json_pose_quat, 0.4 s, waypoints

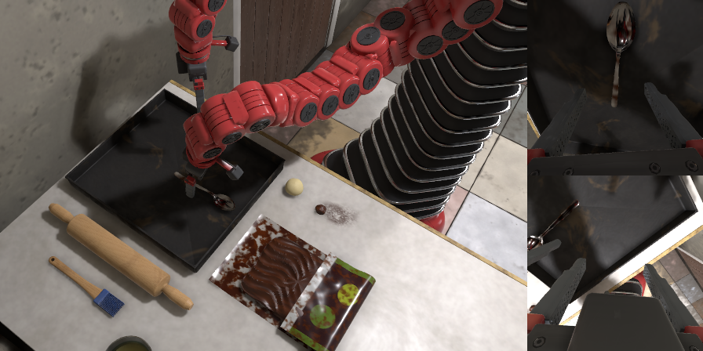R 658 114 176, 0 0 -100, 0 -100 0, 80. L 681 272 73, 7 -23 -97, 58 80 -15, 80. Camera 699 934 1083, -14 -53 -83, -98 18 5
{"right": {"position": [0.658, 0.114, 0.176], "rotation": [0.002, 1.000, 0.000, -0.001], "gripper": 0.080}, "left": {"position": [0.681, 0.272, 0.073], "rotation": [0.069, 0.299, 0.947, -0.100], "gripper": 0.080}}

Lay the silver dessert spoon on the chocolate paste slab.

{"right": {"rotation": [0.001, 1.000, 0.000, -0.001]}, "left": {"position": [0.667, 0.279, 0.070], "rotation": [0.064, 0.362, 0.929, -0.055]}}
